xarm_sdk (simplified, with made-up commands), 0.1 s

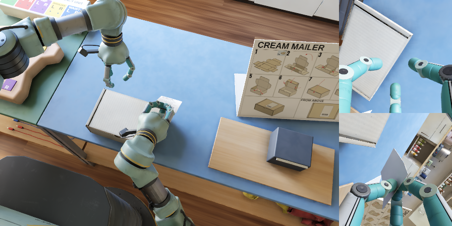R 488 -165 183, 85 -3 -53, 53 -1 85, 0, tips 0 -5 144, 5 4 145, -4 5 146. L 560 26 154, -28 1 -96, 51 85 -14, 46, tips 0 31 146, 27 -16 146, -27 -16 146. Base. Camera 166 -278 921, 39 11 -92, 29 -96 1
right.set_servo_cartesian([487.8, -165.3, 182.9, 121.8, 0.0, 88.3])
right.set_gripper_position(0)
right.move_thumb(0.0, -5.2, 144.2)
right.move_index(5.1, 4.5, 145.2)
right.move_middle(-4.2, 4.6, 146.0)
left.set_servo_cartesian([560.1, 26.5, 154.2, -171.9, -14.0, 147.3])
left.set_gripper_position(274)
left.move_thumb(0.0, 31.0, 146.4)
left.move_index(26.8, -15.8, 146.1)
left.move_middle(-26.5, -15.6, 146.3)
base.move(0.0, 0.0, 0.0)

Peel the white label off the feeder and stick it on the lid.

right.set_servo_cartesian([464.8, -99.0, 181.2, 118.1, -0.1, 88.3])
right.set_gripper_position(275)
right.move_thumb(0.0, 22.0, 122.6)
right.move_index(-29.5, -17.0, 108.0)
right.move_middle(31.6, -18.2, 106.4)
left.set_gripper_position(272)
left.move_thumb(0.0, 31.4, 146.3)
left.move_index(26.8, -15.9, 146.1)
left.move_middle(-26.8, -15.6, 146.3)
base.move(0.1, -0.1, 0.0)
